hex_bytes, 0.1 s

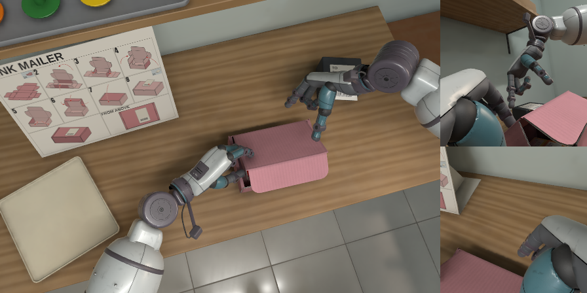R 227 838 326, -35 75 -56, -36 44 82, 80, tips 21 -10 153, 21 126 154, 9 54 93. L 75 876 210, 69 69 24, -34 59 -73, 22, tips 21 -29 154, 22 -88 155, 9 -54 89. Camera 1007, 2 96 28, 100 -2 0

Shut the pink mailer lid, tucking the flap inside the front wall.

85284F8648A18038ED534800800800800800800800800800800800800800800800D34800800800800800800800800800
